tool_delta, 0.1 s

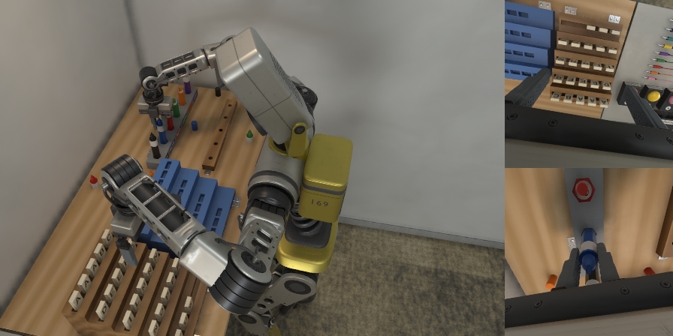R -332 1042 1143, 1 100 0, 100 -1 -5, 25. L -238 798 513, 0 100 0, -26 0 -97, 110. Base. Camera 1159, 0 74 67, 100 0 0

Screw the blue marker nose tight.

R500499500501499560492 L500500500 B500500500
